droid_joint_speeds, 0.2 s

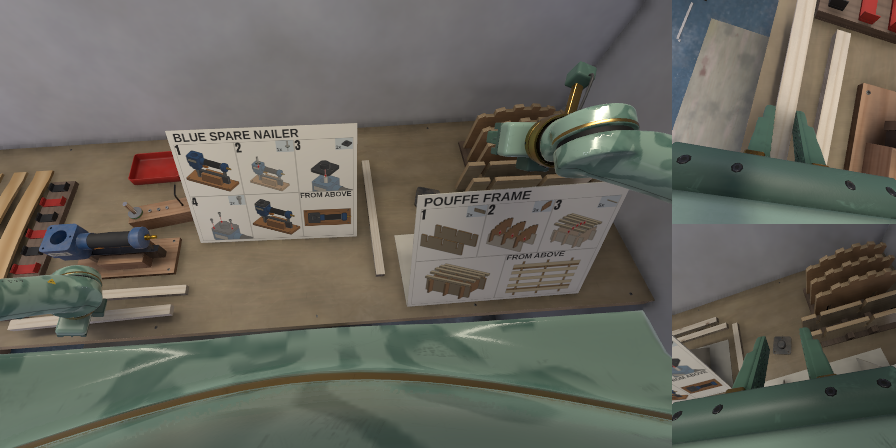R joints 34 68 -54 125 44 -76 -90, 472 -350 349, 70 -7 -71, -10 -100 0, 36. L joints 45 54 -114 67 55 -56 -13, 281 547 52, -2 54 -84, 100 3 0, 21. Torso joints 577. Base. Head -4 62. Camera 96 -31 779, 47 -2 -89, -7 -100 -2

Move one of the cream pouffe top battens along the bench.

[0.00, 0.00, 0.00, 0.00, 0.00, 0.00, 0.00, 0.67, -0.15, -0.22, 0.01, -0.40, 0.01, 0.22, -0.11, 1.00, 0.000, 0.000, 0.000, 0.00, 0.00, 0.00]
